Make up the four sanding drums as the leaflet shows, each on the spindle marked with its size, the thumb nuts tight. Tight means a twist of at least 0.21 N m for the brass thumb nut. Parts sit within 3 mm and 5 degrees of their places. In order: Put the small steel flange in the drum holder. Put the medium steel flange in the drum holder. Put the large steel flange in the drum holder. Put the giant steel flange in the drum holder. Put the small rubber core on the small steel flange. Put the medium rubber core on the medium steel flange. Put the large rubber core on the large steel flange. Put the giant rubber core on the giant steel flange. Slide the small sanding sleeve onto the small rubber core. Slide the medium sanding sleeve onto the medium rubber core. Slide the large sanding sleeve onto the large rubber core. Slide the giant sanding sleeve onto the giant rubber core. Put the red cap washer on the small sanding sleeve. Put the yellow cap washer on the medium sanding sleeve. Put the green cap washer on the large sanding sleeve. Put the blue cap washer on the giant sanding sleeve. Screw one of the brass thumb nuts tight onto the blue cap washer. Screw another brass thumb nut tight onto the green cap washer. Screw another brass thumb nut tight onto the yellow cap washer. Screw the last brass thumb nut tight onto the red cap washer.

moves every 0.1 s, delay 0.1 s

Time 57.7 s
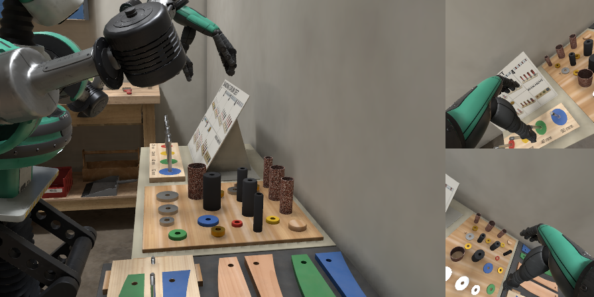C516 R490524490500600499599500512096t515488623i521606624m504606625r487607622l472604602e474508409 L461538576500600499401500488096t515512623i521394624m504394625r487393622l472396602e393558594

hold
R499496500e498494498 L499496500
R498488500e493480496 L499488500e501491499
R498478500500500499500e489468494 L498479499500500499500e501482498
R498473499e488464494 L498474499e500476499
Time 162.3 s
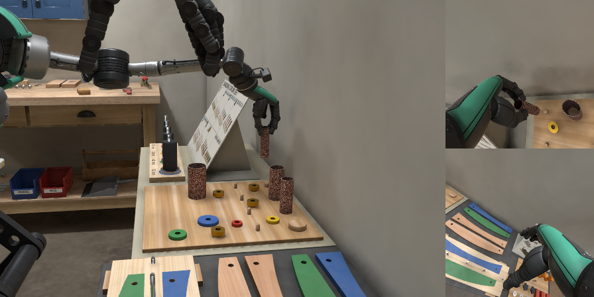C516 R483510357499600500599501512096t515488623i521606624m504606625r487607622l472604602e400508315 L530570543501600500422501438018t516470624i524438625m506436625r490459557l478459552e425529541

L446489503499494501500t501488497e462501534
L446495511499494501500i499506498r500499499e459499532
L448498520499494501500
L452499530499494502500
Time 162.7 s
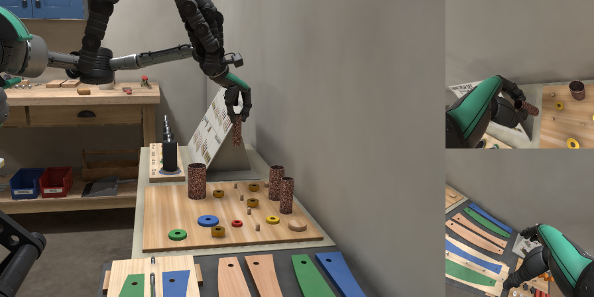C516 R483510358499600500599501512096t515488623i521606624m504606625r487607622l472604602e400508315 L509563545501600500427501432017t516470624i523438626m506436625r490458556l478458551e410528555

L457498537499493502500
L462498543499493501500
L466498546500493501500
L470497549500493501500
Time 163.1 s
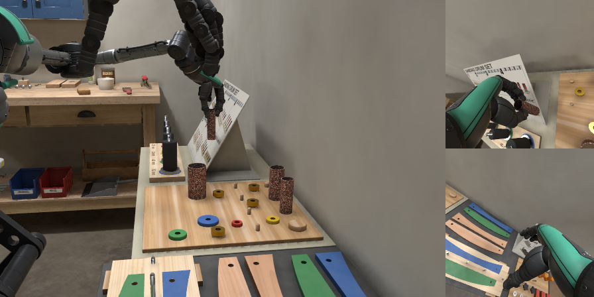C516 R483510358499600500599501512096t515488623i521606624m504606625r487607622l472604602e400508315 L491562559501600500434500425017t516470624i524439625m506436625r490457556l478458551e393525565

L472498550499493501500
L474497551499493500500
L475497551500493500500
L475497551501492500500
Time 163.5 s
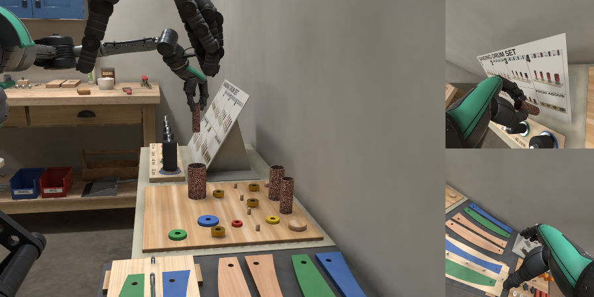C516 R483510358499600500599501512096t515488623i521606624m504606625r487607622l472604602e400508315 L480561579500600499442500419017t516470624i524439625m506436625r490457556l478458551e380520569

L475497550500493500500
L475496551500493500500
L475496551500493500500
L475497551500493500500
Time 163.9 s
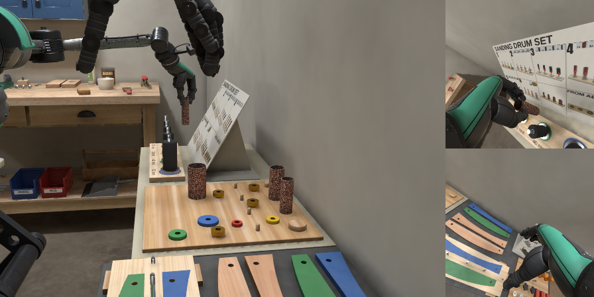C516 R483510358499600500599501512096t515488623i521606624m504606625r487607622l472604602e400508315 L470560600500600500450500413017t516470624i524439625m506436625r490457556l478458551e371516570

L475497551500494500500
L475497550500495500500
L475497550501495500500
L476498549501495500500
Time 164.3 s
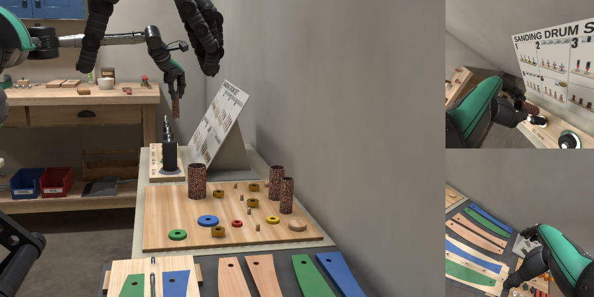C516 R483510358499600500599501512096t515488623i521606624m504606625r487607622l472604602e400508315 L459558621500600499458499409017t516470624i524439625m506436625r490457556l478458551e368513570

L478499546501495500500
L482501538
L486503529501498500500
L493503515
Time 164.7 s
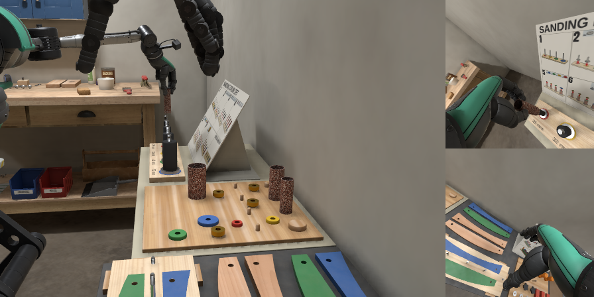C516 R483510358499600500599501512096t515488623i521606624m504606625r487607622l472604602e400508315 L450558640500600500463500407017t516470624i524439625m506436625r490457556l478458551e370514570

L498501505
L500500500
hold
hold
L500502500
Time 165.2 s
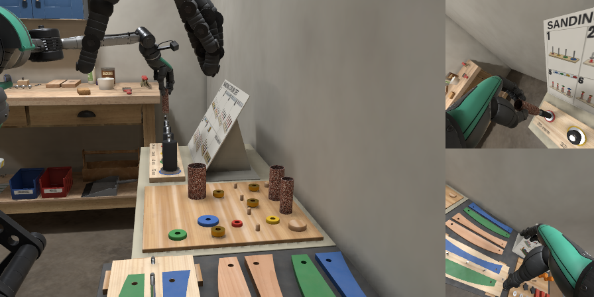C516 R483510357499600500599501512096t515488623i521606624m504606625r487607622l472604602e400508315 L448559644500600500464500407017t516470624i524439625m506436625r490457556l478458551e371515570

L501504500
L501505499
L500505499
L500505499
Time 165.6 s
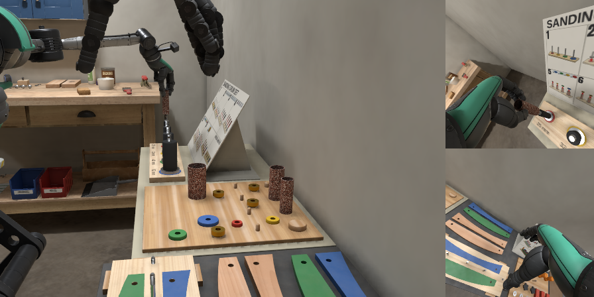C516 R483510358499600500599501512096t515488623i521606624m504606625r487607622l472604602e400508315 L448560644500600500464500407017t516470624i524439625m506436625r490457556l478458551e371515570

L500505499501500501500
L501506499
L501506500
L500506500
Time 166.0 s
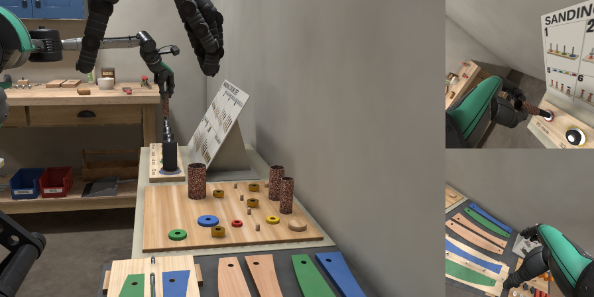C516 R483510358499600500599501512096t515488623i521606624m504606625r487607622l472604602e400508315 L449563644499600501464501407017t516470624i524439625m506436625r490457556l478458551e371516570

L500505499
L500505499
L500505500
L500505500
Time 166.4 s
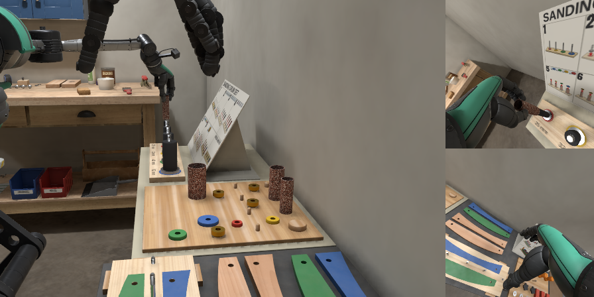C516 R483510358499600500599501512096t515488623i521606624m504606625r487607622l472604602e400508315 L449565644499600501464501407017t516470624i524439625m506436625r490457556l478458551e371516570

L500504500
L500504500
L500504500
L500505499
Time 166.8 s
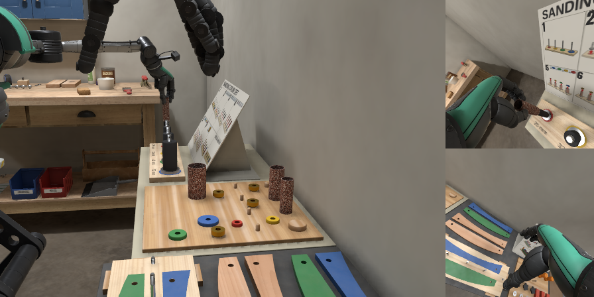C516 R483510358499600500599501512096t515488623i521606624m504606625r487607622l472604602e400508315 L449567644499600501464501407017t516470624i524439625m506436625r490457556l478458551e371516569

L500505499
L500503500
hold
hold
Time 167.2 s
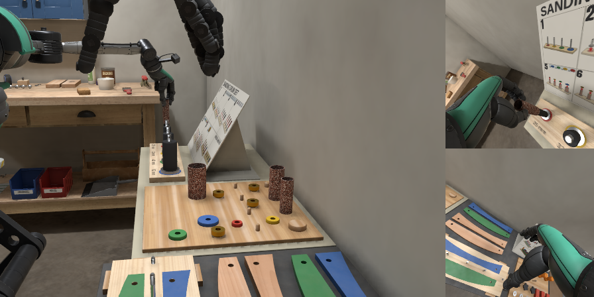C516 R483510358499600500599501512096t515488623i521606624m504606625r487607622l472604602e400508315 L449569644499600501464501407017t516470624i524439625m506436625r490457556l478458551e371516570

Lt502488497
L500501500
L500507500
L500515500
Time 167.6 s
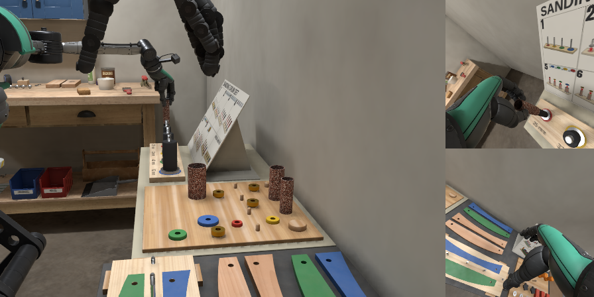C516 R483510358499600500599501512096t515488623i521606624m504606625r487607622l472604602e400508315 L449570644499600501464501407017t516470624i524438625m506436625r490457556l478458551e371517569

L500524500
L500530500
L500532500501500500500
L500531500
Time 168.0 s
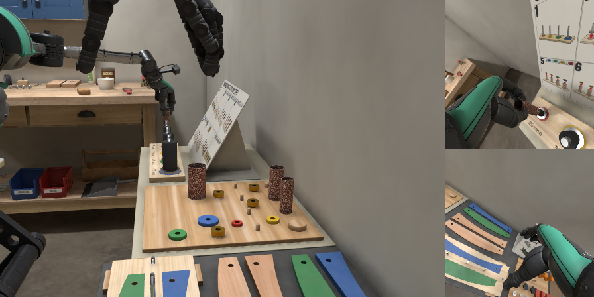C516 R483510358499600500599501512096t515488623i521606624m504606625r487607622l472604602e400508315 L449578644499600501464501407017t516470624i524438625m506436625r490457556l478458551e372519569

L500524500
L500517500t501491497i499504499m500505498
L500509500t500497499i500501499m500502499
Lt500501500i500499500m500499500
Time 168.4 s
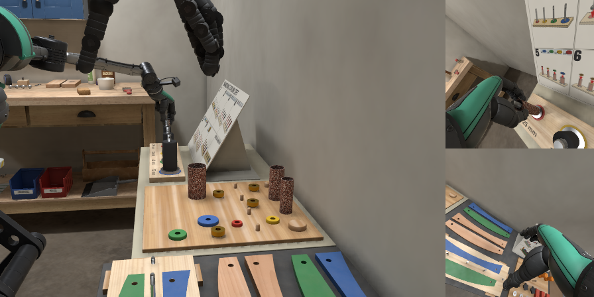C516 R483510358499600500599501512096t515488623i521606624m504606625r487607622l472604602e400508315 L449589644499600502464501407017t517470624i524438625m506437625r490457556l478458551e374522569

L500500500t500501500i500499500m500498500
Lt500501500i500498500m500498500
Lt500502500i500497500m500497500
Lt500505500i500493500m500494500r500501501l500501501
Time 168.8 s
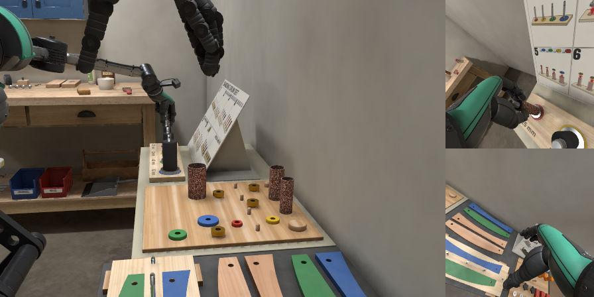C516 R483510358499600500599501512096t515488623i521606624m504606625r487607622l472604602e400508315 L449590644499600502464501407022t516472624i524436625m506434625r490457556l478458551e374522569

Lt499506500i500493500m500494500r500501502
Lr500502506l501502505
Lt499501500i500499500m500501500r500501505l501501504
L500492500t499505500i500495500m500496500l501502504
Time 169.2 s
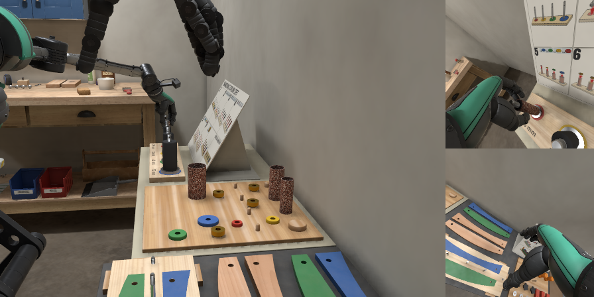C516 R483510358499600500599501512096t515488623i521606624m504606625r487607622l472604602e400508315 L449590644499600502464501407034t516478624i524429625m507428625r490459560l478460554e374522569

L500479499i499495500m500495500r500500502l500500504
L502466492500501500500r500500502l500500504
L506459482499503500500t500502500i500498500r500500502
L512463469499504500500r500500502
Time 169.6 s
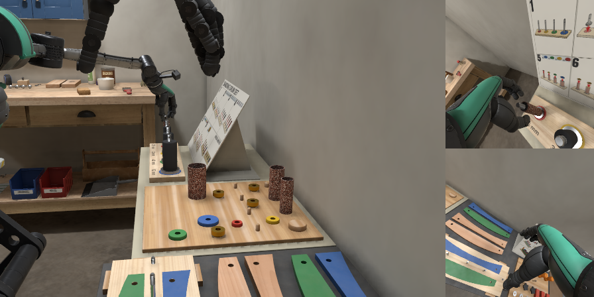C516 R483510358499600500599501512096t515488623i521606624m504606625r487607622l472604602e400508315 L449582643499600502464502407042t515482624i523425625m507424625r490459563l478461558e372519569

L518473458500504500500r500500502
L521485450500504500500r500500502
L522494447499505500500
L523500446499505500500
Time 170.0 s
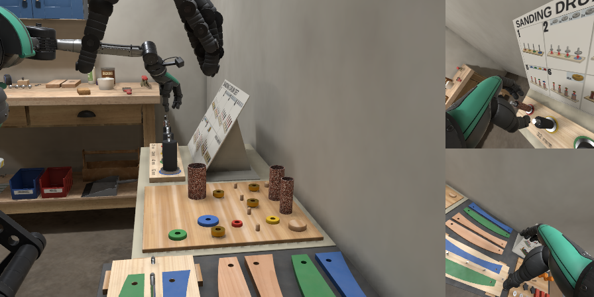C516 R483510357499600500599501512096t515488623i521606624m504606625r487607622l472604602e400508315 L457570624500600502458502409043t515482624i524424625m507424625r490459565l478461560e367514570

L523502446499505500500
L523503446499505500500
L523503447499506500500
L523504447499506500500
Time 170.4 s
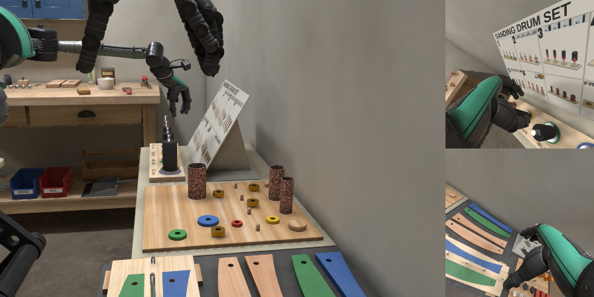C516 R483510358499600500599501512096t515488623i521606624m504606625r487607622l472604602e400508315 L466571602500600502451501413043t515482624i524424625m507424625r490459566l478461560e368515570

L523503447500506500500
L523503446500506500500
L524503447499506500500
L525503448499506500500e527516495
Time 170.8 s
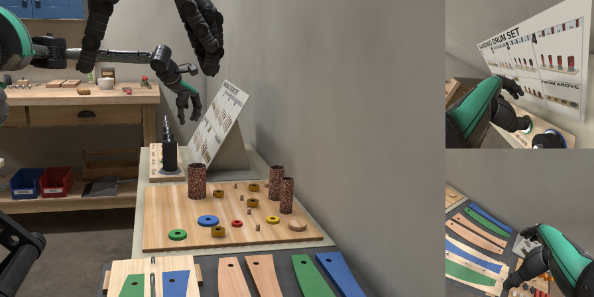C516 R483510358499600500599501512096t515488623i521606624m504606625r487607622l472604602e400508315 L475572580500600501444501417043t515482624i524424625m507424625r490459566l478461560e375520569

L527503449500507500500
L529502449500507500500
L530503450500506500500
L532503452500506500500
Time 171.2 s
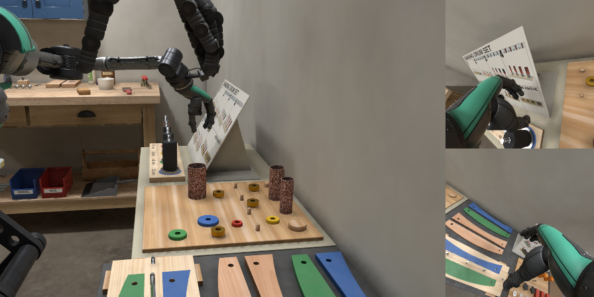C516 R483510358499600500599501512096t515488623i521606624m504606625r487607622l472604602e400509315 L487574559500600501437501422043t515482624i524424625m507424625r490459566l478461560e387528566

L533503453500506500500
L535503454500506500500
L536503455500506500500
L538502456500506499500e539506471
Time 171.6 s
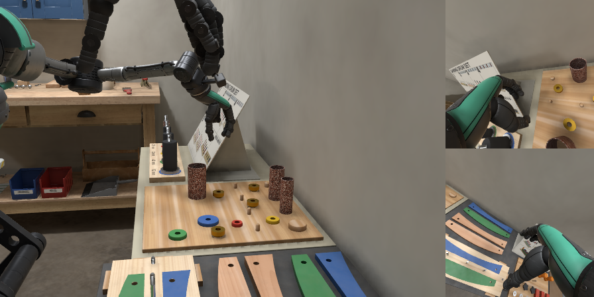C516 R483510358499600499599501512096t515488623i521606624m504606625r487607622l472604602e400509315 L501575540499600501431500428043t515482624i524424625m507424625r490459566l478461560e403535558

L540502458500506499500
L541502459500505499500
L542503460500505499500
L542503461500505499500
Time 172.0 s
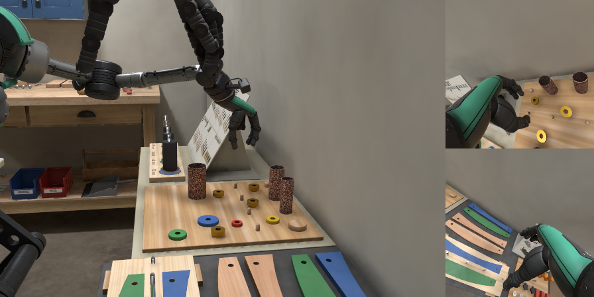C516 R483510358499600499599501512096t515488623i521606624m504606625r487607622l472604602e400508315 L517577522499600500425500434043t515482624i524424625m507424625r490459566l478461560e419537544

L542503462500505499500
L541506462500504499500
L541509464500504499500
L533514471500503499500
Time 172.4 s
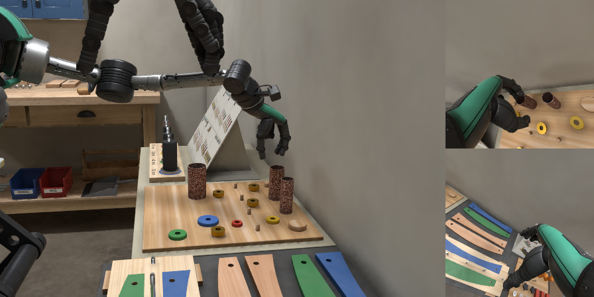C516 R483510358499600499599501512096t515488623i521606624m504606625r487607622l472604602e400508315 L534579506499600500421499439044t515482624i524424625m507424625r490459566l478461560e433535525

L522518482500502498500
L511516492
L504508499
L501502502500500499500
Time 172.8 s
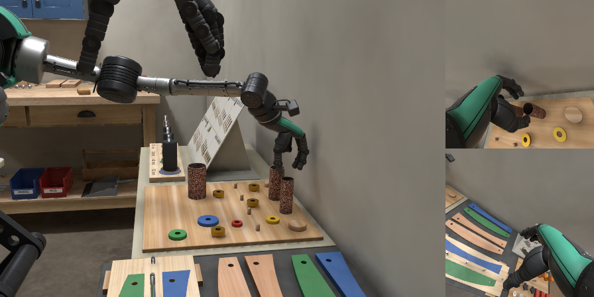C516 R483510357499600500599501512096t515488623i521606624m504606625r487607622l472604602e400508315 L542586499499600500419499441044t515482624i524424625m507424625r490459566l478461560e439532508

hold
Lt500499500
L499504499t500498500
L498510498t501494499i499502500m500502500r500500499l501500499
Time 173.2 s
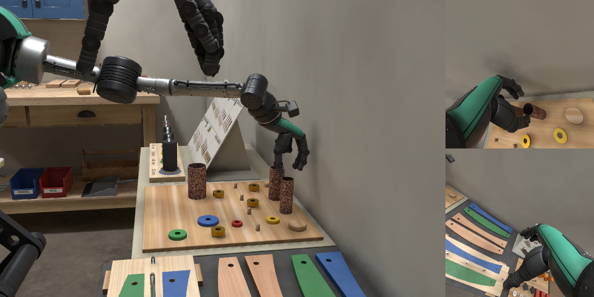C516 R483510358499600500599501512096t515488623i521606624m504606625r487607622l472604602e400508315 L542586499500600500419500441043t515482624i524424625m507424625r490459566l478461560e439533508

L498516499t500498500i500502500r500501500l501500500
L499519500t500497500m500501500
L500516500t500494500i500503500m500503500r500500499l500500499
L500511499t500496500i500504500m500504500r500500501l500501500
